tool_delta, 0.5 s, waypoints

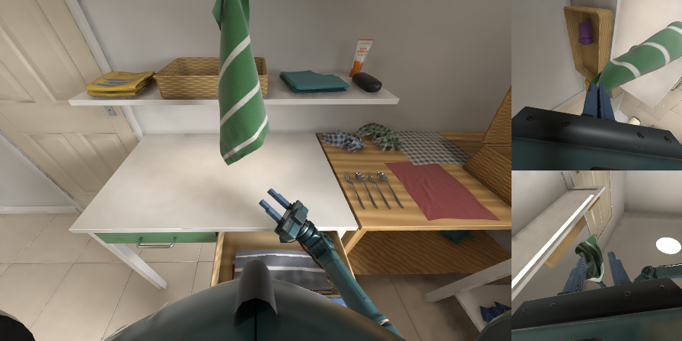R 36 426 337, -74 -49 46, -53 0 -85, 39. L -28 -30 435, -33 64 70, -20 67 -71, 2. Base. Head 0 43. Camera 1403, 0 68 73, 100 0 0

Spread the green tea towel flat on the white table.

R500501511502497503500 L500500500500500500498 B500500500 E501499
